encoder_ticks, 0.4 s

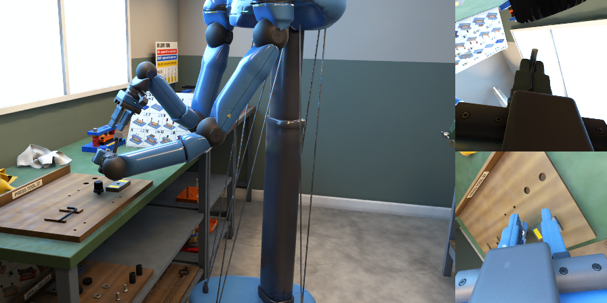R joints -21 12 125 -15 -110 79, 524 -105 1069, 50 -7 -86, -80 -41 -43, 28. L joints -2 27 53 85 -87 50, 581 -28 978, -1 -100 -9, 87 -5 50, 6. Torso joints 733. Base. Camera 783 1491 1376, -39 -89 -24, -92 40 2
1812,2190,3476,1878,797,2945,28,2021,2354,2651,3019,1054,2617,6,733,0,0,2048

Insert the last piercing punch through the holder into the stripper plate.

1746,2219,3345,1892,888,3003,28,2020,2354,2651,3019,1054,2617,0,733,0,0,2048
